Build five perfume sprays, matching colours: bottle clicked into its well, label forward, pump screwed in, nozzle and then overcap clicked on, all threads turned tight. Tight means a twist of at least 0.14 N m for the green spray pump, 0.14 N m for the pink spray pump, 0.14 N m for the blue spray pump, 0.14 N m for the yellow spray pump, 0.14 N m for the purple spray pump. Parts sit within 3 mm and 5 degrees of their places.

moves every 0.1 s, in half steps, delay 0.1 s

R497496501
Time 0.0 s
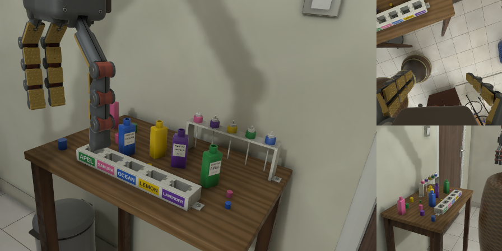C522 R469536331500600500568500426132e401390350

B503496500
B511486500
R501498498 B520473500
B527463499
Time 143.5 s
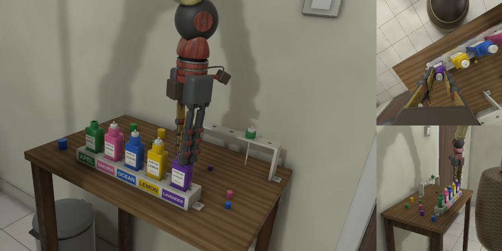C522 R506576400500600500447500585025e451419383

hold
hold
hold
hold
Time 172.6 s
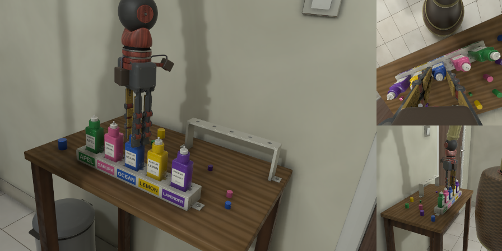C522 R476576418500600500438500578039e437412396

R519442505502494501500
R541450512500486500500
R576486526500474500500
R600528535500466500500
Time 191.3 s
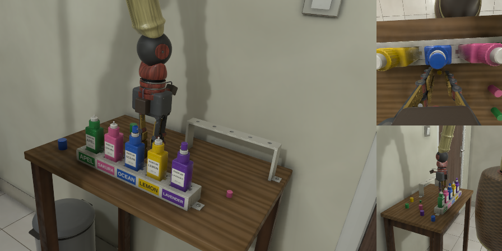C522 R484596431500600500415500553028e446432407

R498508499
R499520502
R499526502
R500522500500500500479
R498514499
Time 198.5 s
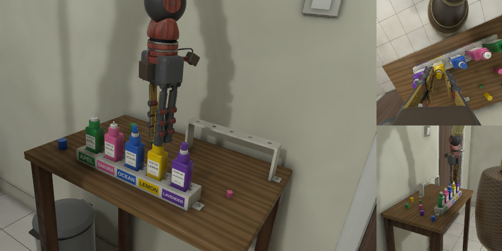C522 R490570409500600500437500578028e440411388

R497476497
R503458499
R533448498500498500500
R566454496500496500500
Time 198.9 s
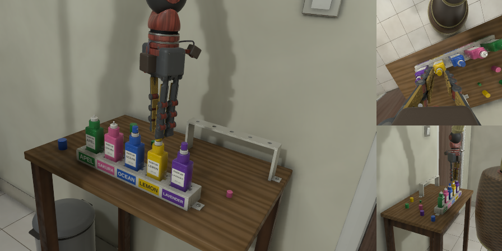C522 R491564408501600500437500578028e438408387

R599480494500494500500
R616512490500494500500
R620538489500494500500
R613552491500494500500
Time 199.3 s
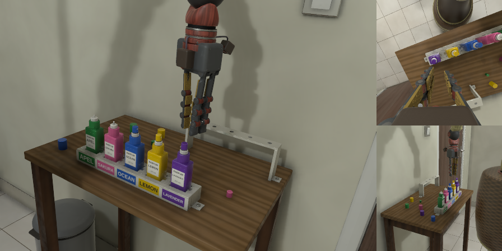C522 R512563407500600500434500575028e446412386

R595570493
R578586492500496496500
R554602493500496496500
R536606497
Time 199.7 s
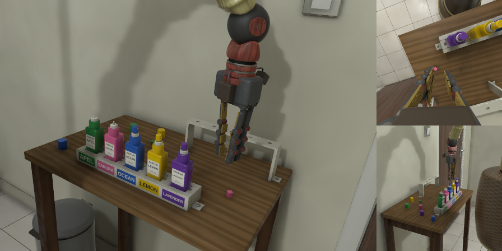C522 R532579405499600500432500573028e461431386

R516586498
R504558500
R498526499
hold
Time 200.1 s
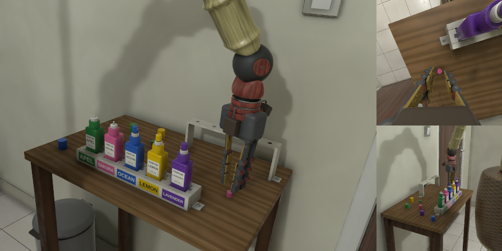C522 R536596405500600500431500573028e468447387

hold
hold
hold
hold
R497496501
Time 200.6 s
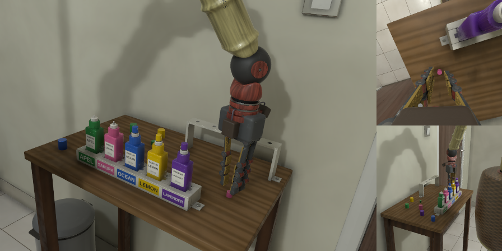C522 R536596405500600500431500573028e469448387

R497494503
hold
hold
hold
R498508499
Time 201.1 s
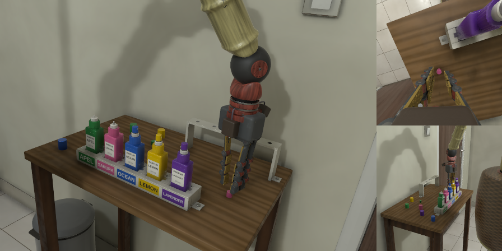C522 R536596405500600500431500573028e468448387

R498520499
R496526499
R498522499500500500479
R498512499
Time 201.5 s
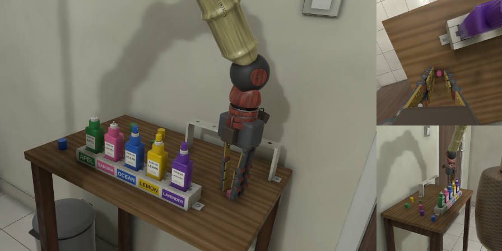C522 R536600405500600500431500573028e469451387

R496504500
hold
hold
R498496499
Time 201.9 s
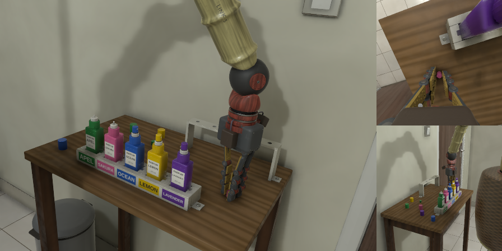C522 R536602405500600500431500573013e470453387

hold
hold
hold
hold
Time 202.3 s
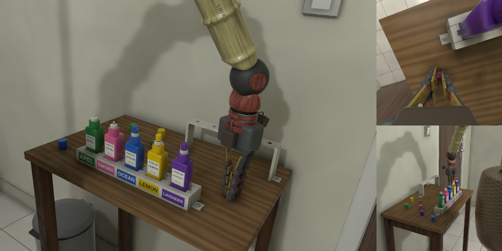C522 R536602405500600500431500573012e470453387

hold
hold
R496496500
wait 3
R496476499
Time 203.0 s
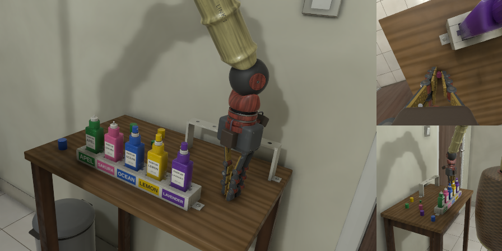C522 R536602405500600500431500573012e470453387

R496452500
R490416503500496500500
R476394506500492500500
R459382512500488500500
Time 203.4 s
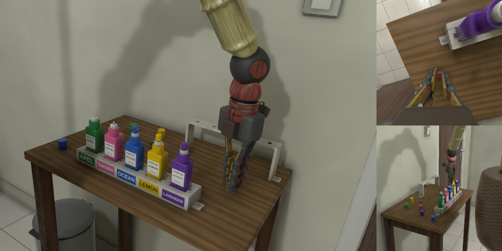C522 R535593405500600500431500572012e468445387

R435390517499482502500
R413408524499476502500
R400426529499470502500
R386450532499466502500
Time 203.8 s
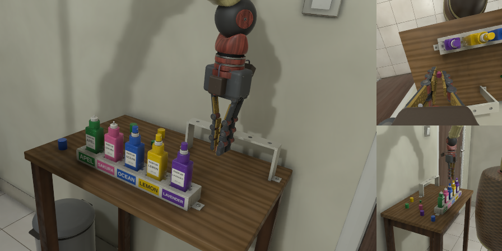C522 R524571409502600500422501563012e456424387

R379466534499464502500
R375480534500462504500
R376484535501462503500
R375490534499462502500
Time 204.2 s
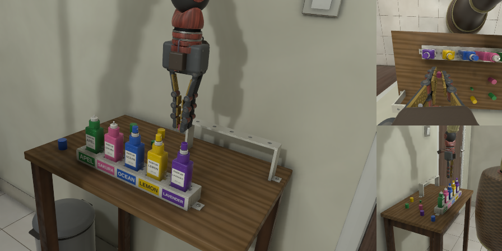C522 R500564416502600500409501542012e441411391

R375488534499464502500
R375488532501464503500
R384488532501466503500
R409492522501472503500
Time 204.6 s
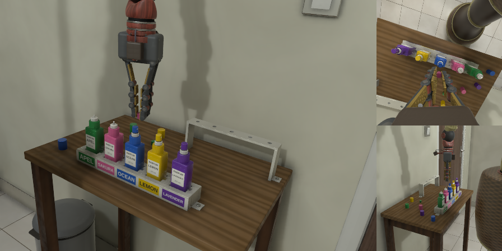C522 R474562423501600500401501517012e427403395

R440494515501482503500
R472498506501490503500
hold
hold
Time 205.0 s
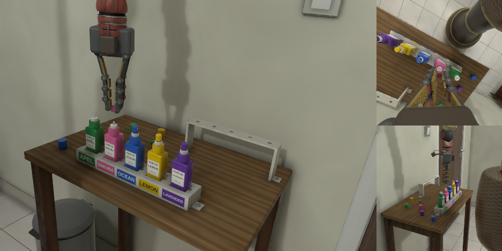C522 R460561427501600500400501502012e420400397

hold
R499496497
hold
hold
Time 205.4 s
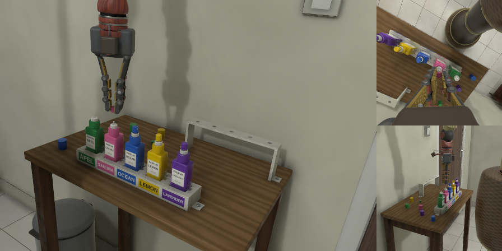C522 R461561427500600500400500502012e421400397

R501498496
hold
hold
R499496497
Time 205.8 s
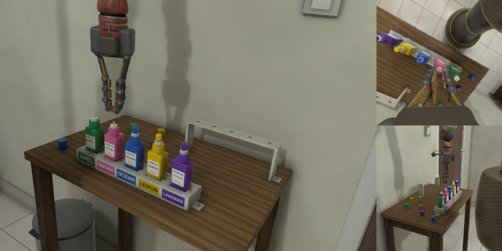C522 R461561427500600500400500502012e421400397

hold
R498502499
R498514499
R496520499
R499520497
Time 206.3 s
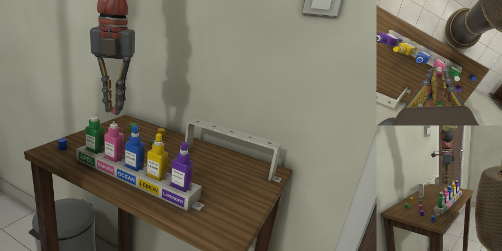C522 R461562427500600500400500502012e421401397

R499516497500504500500
R500512496500506500500
R499508497501518498500
R499506497501538498500
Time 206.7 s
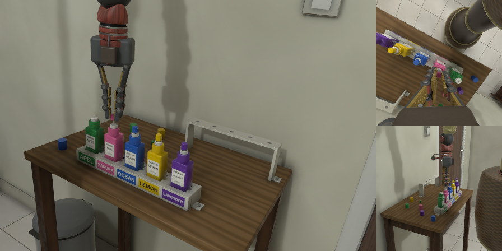C522 R461567427500600500400500504012e423404399

R497506497500554500500
R497506497499560502500
R497512497500558500500
R496518494500552500500
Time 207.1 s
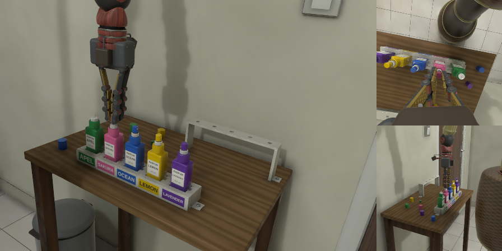C522 R460568427500600500407500537012e424405400

R492524493500538500500
R492528493
R494520493
R495502496499500504500
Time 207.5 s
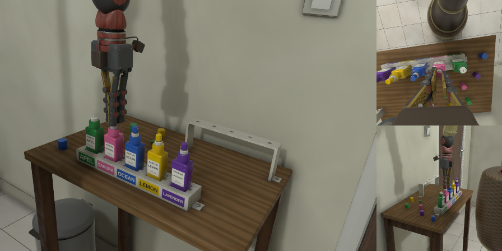C522 R461570427502600501420501560012e425406400

R497496497
R499496497
hold
hold
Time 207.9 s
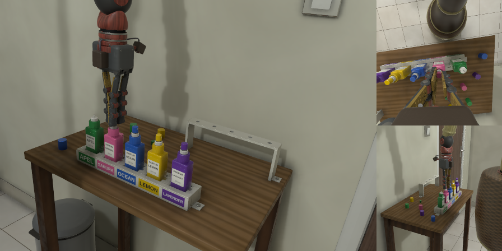C522 R461570427500600500420500560011e425406400

hold
hold
R501496498500500500516
R499500497
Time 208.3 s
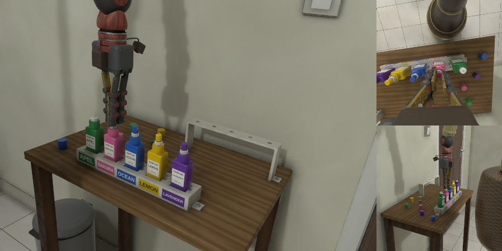C522 R460569427500600500420500560011e425406400

hold
hold
hold
hold
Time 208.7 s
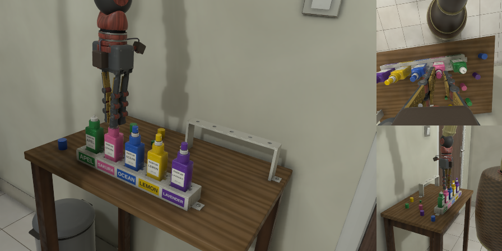C522 R460570427500600500420500560024e425406400

R499496497
R499484497
R501466498
R506458511500498500500
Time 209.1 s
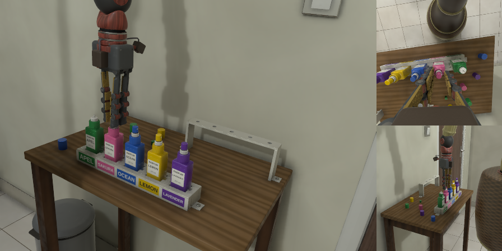C522 R460569427500600500420500560028e424405400

R515464527500492500500
R527496552500486500500
R540534572500482500500
R545564582500480500500
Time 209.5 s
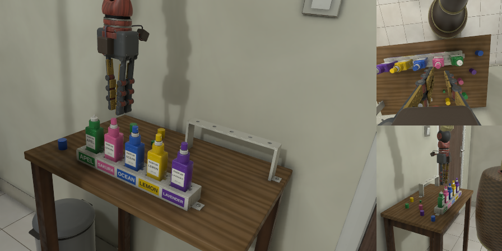C522 R464563433501600500417500556028e423403401

R549570588502478501500
R545566587503478499500
R544564584503478499500
R543566582503478499500
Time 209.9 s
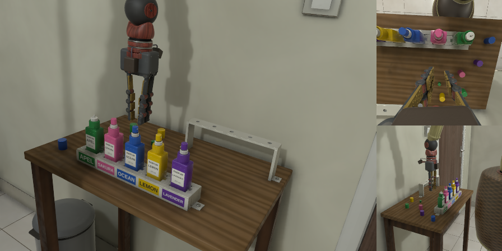C522 R474577451499600499410500543028e432419415

R543570577503480499500
R532564556503484497500
R516550530
R505526509
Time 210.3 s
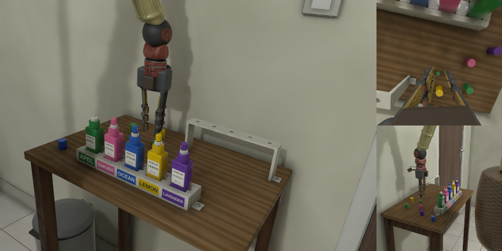C522 R482592467499600499405500530028e439437425

R501506498503500499500
hold
hold
hold
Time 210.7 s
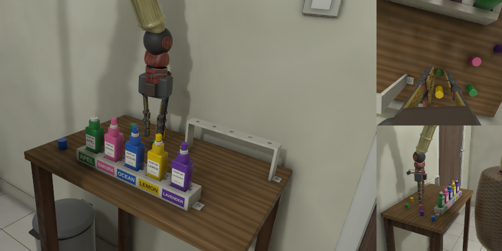C522 R483595468500600500404500529028e440440426

hold
R501498498
R501498498
hold
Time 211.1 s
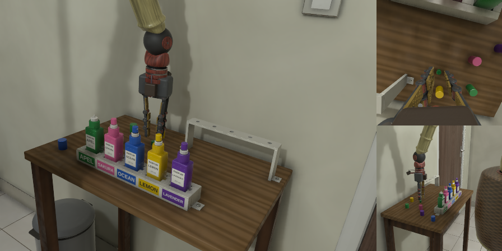C522 R483596469500600500404500529028e440440427

hold
R501508498
R503518499
R501526498
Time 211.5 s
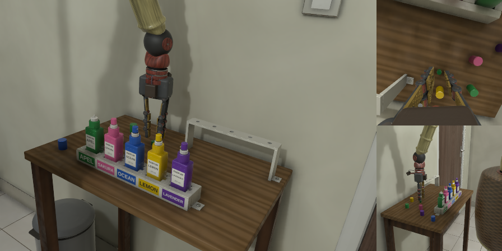C522 R483597469500600500404500529028e440441427

R500522500500500500479
R498514499
R499504497
hold
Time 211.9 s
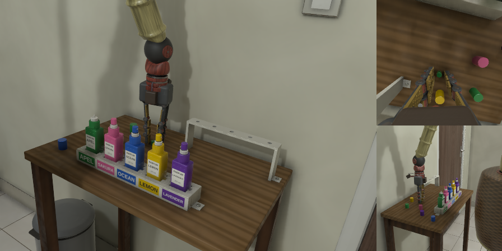C522 R483602469500600500404500529027e441445428

hold
hold
hold
hold
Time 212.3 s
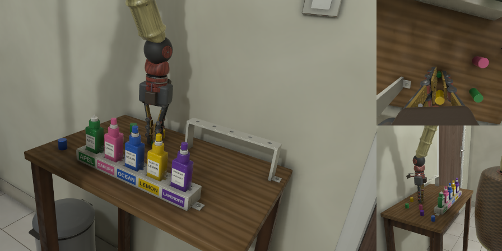C522 R483602469500600500404500529012e441446428

hold
R495480491500498500500
R485458483500494500500
R463434464501488498500
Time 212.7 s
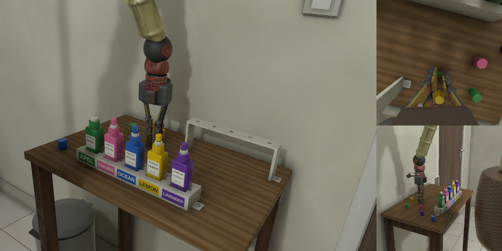C522 R483600468500600500404500528012e441444428

R438420443500480500500
R424414431500476500500
R420416430499476502500
R421420428497474503500
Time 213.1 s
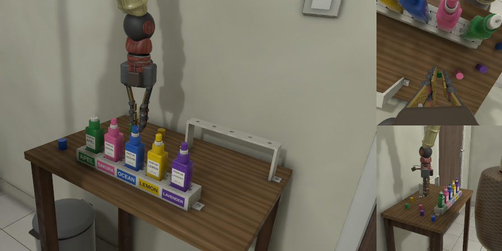C522 R470584457502600501401502514011e433426421

R423420429497474503500
R421422428497474503500
R424426431499476502500
R440442446499480502500
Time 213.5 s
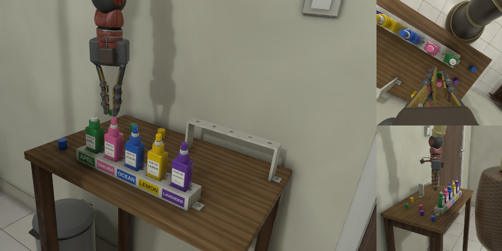C522 R453568443501600501400501496011e420408409

R459460462499486504500
R481480482
hold
hold
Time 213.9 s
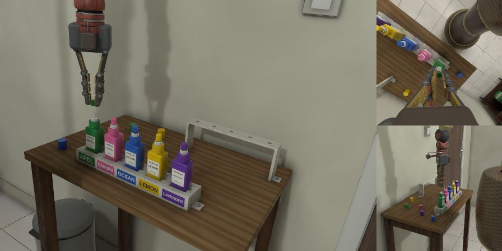C522 R446561436500600501401500488011e413399402

hold
hold
hold
R498496495
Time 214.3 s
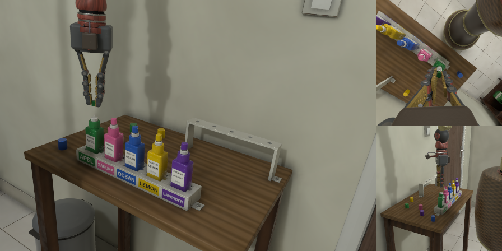C522 R446561437500600500401500488011e413399402

R498496495
hold
hold
R500508496
R500518496
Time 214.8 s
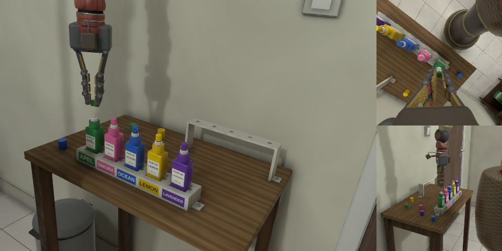C522 R446561436500600500401500488011e413399402

R500522496
R501518498501500498500
R501514498501504498500
R499510497501510498500
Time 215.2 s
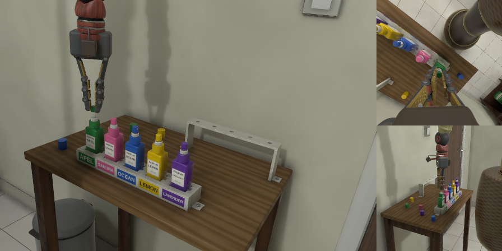C522 R446566436500600500401500488011e415402404

R499508497500530500500
R497506497500548500500
R498506495500558500500
R498510495500560500500
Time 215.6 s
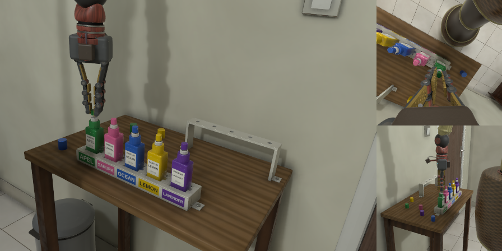C522 R446568436501600500400501507011e415403405

R497516492499556502500
R495524491499546502500
R493528491499526502500
R493528491500510500500
